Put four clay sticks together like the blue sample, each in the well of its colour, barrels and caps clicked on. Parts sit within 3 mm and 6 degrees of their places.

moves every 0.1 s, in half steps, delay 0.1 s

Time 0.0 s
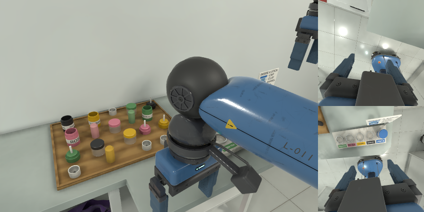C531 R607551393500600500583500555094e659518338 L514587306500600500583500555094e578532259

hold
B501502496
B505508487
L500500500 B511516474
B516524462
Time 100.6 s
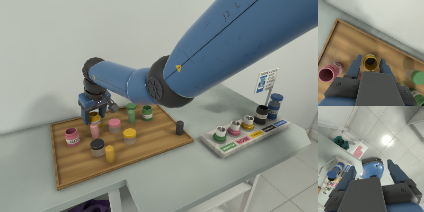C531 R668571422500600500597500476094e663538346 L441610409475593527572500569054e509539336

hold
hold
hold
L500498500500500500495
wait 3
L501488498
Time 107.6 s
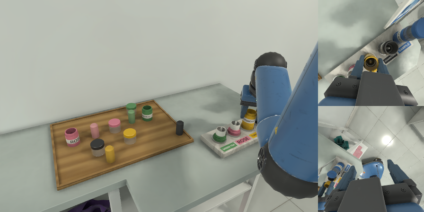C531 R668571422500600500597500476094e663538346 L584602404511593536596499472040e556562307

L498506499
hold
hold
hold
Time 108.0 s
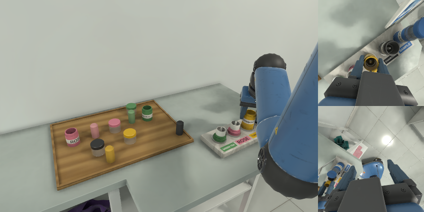C531 R668571422500600500597500476094e663538346 L583603404511593536596499472048e556562307

hold
hold
hold
L501488498
L500476500
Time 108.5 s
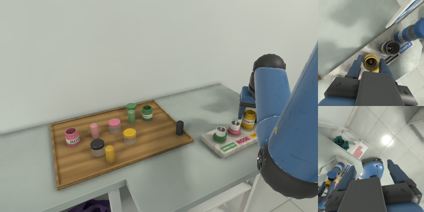C531 R668571422500600500597500476094e663538346 L583603404511593536596499472051e556562307

L497462501
L494452499
L480460498500496500500
L464476495499492502500
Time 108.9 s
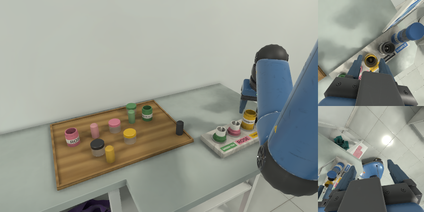C531 R668571422500600500597500476094e663538346 L583596404511593536596499472051e556562308

L442490492497486501500
L423498489497482501504
L405502488497478501500
L394504486497476501500
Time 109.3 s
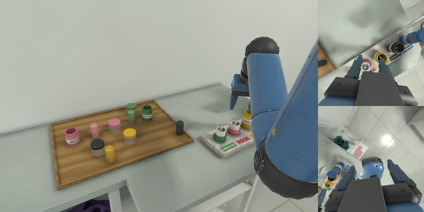C531 R668571422500600500597500476094e663538346 L571593402507593535598499481051e554562306

L393504485497476501500
L393504485497476501500
L393502485497474501500
L393502485497474501500
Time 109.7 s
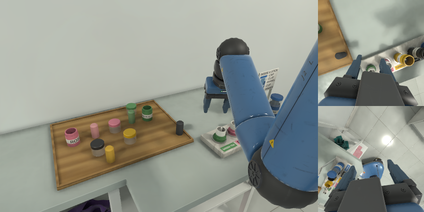C531 R668571422500600500597500476094e663538346 L544593399501594534600499502055e550562303

L391502484497476501500
L391504484497476501500
L393504485497474501500
L392502487497474501500
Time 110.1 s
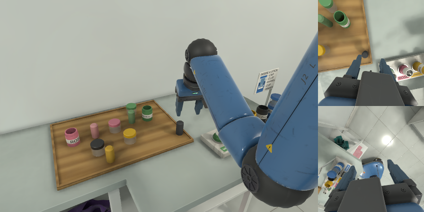C531 R668571422500600500597500476094e663538346 L520594396495595531598499521055e546562305

L393502485497476501500
L393502485497476501500
L393502485497474501500
L393502485497474501500
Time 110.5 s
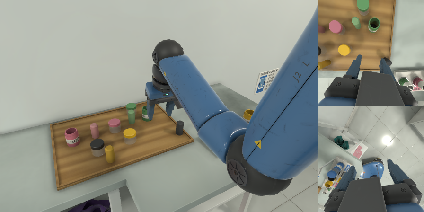C531 R668571422500600500597500476094e663538346 L500595393490595528593499536055e541561308

L391502484497476501500
L393502485497476501500
L394502484497474501500
L394502484498474499500
